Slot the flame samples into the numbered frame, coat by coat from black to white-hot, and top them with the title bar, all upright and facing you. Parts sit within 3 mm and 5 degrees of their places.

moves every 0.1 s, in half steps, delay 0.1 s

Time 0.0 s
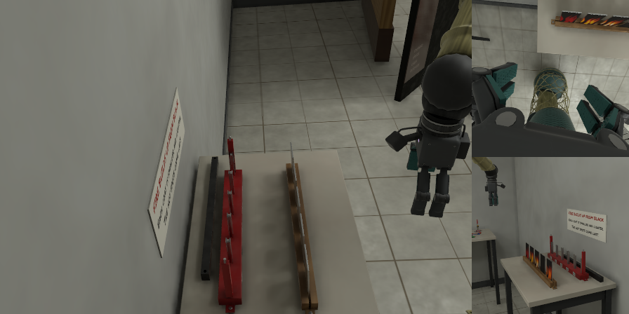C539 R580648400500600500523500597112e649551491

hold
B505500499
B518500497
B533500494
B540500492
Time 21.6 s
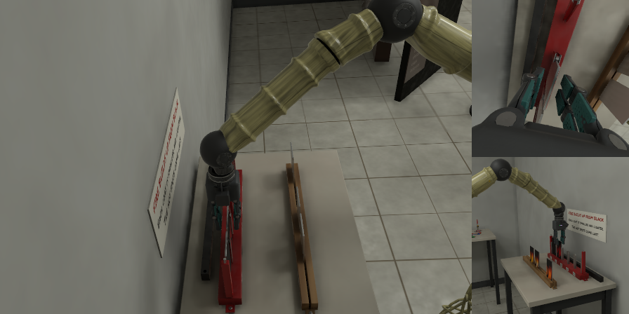C539 R482711450500600500600500499034e582594483

R515442519e525466521
R526446536e532462535
R538462559499500498500e535460545
R548478574e537462553
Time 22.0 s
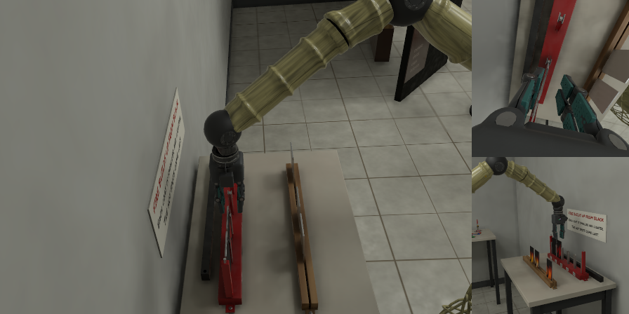C539 R489700460500600499600500499034e589586490

R552492581501500497500e538466559
R557502585e539472561
R558506587e542474562
R558504587499500498500
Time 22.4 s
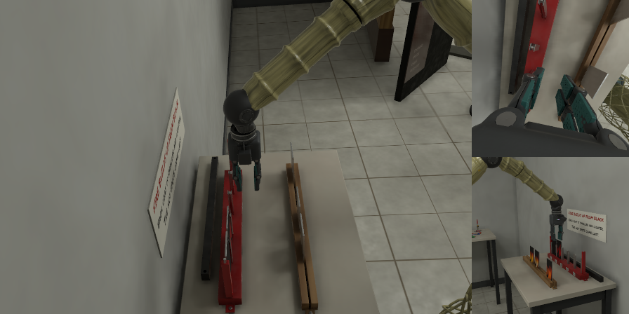C539 R501700479501600500600499499034e598579503

R558504589500500496500
R558504587e542482557
R557506585e543484561
R558504587501500497500e544486558
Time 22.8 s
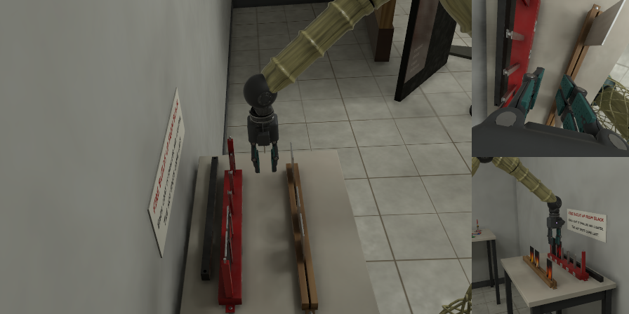C539 R514701499502600499600498499034e608574517

R558506587e545490555
R557508585501500497500e544492554
R554514580e540496549
R547520572501500497500e532502544
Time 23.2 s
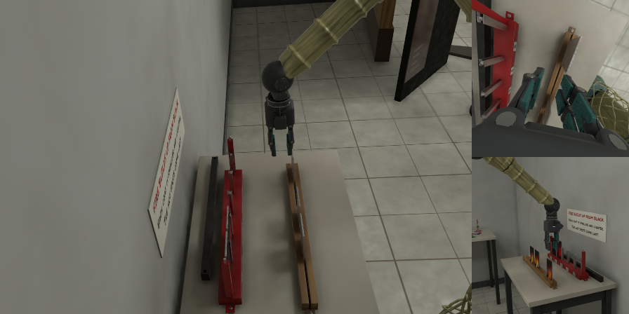C539 R527704517504600499600496499034e618573529

R536524556
R525524539
R513520520
R506512506
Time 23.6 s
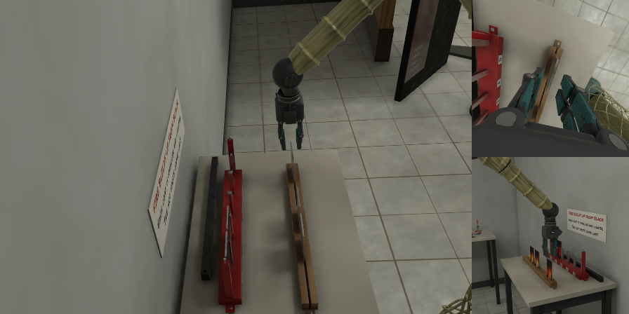C539 R531708524504600499600496499034e621574534

hold
hold
hold
R502516499500500500486
R502532499
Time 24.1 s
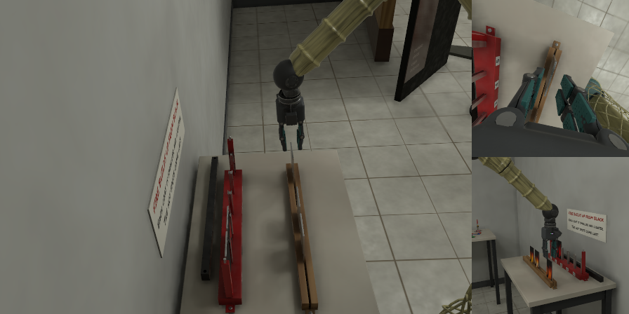C539 R531709525504600499600496499034e620575534

R501540502
R501540502e480520506
R504536498e483520507
R504528498500500500500
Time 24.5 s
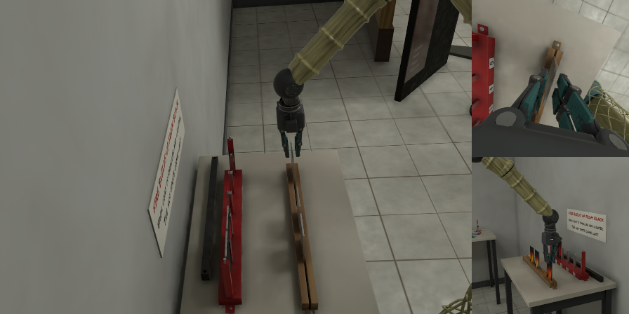C539 R532719525505600499600495499020e616579535

R502514499
hold
hold
R500500500500500500480
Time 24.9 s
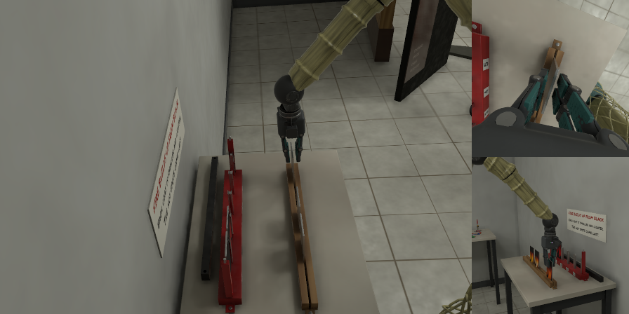C539 R532721525505600499600495499020e615579535

hold
hold
hold
hold
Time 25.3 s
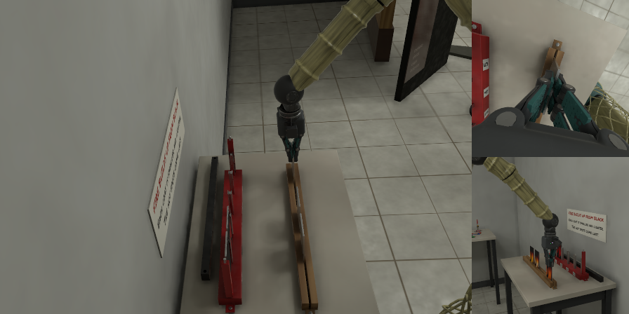C539 R532721525505600499600495499003e615580535

hold
R499492498
R499482498
R497462499
R496442500
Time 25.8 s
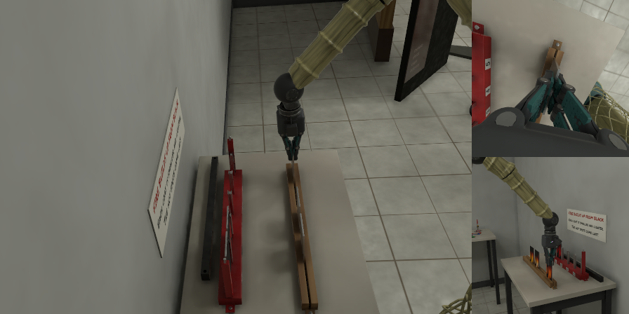C539 R532717525505600499600495499003e617578535

R487424498e530474500
R476416493501500502500e528474497
R462422479500500504500
R451436463500500504500
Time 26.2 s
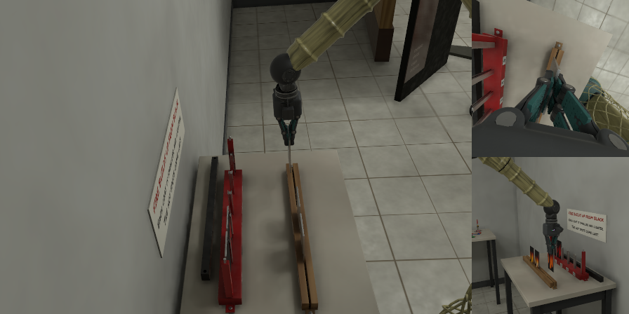C539 R527700523503600499600497499003e622572533

R444452441500500504500
R444466424500500504500e469496455
R448474410e465500451
R453478403e464500444
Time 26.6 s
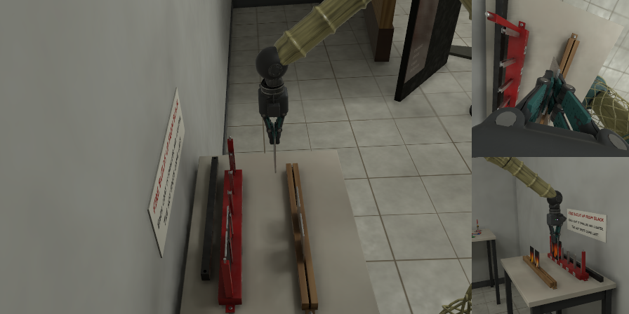C539 R514691507500600500600500499003e616571522

R458480400e465500439
R457480398e465502439
R453480403e464508440
R446482411e460514442
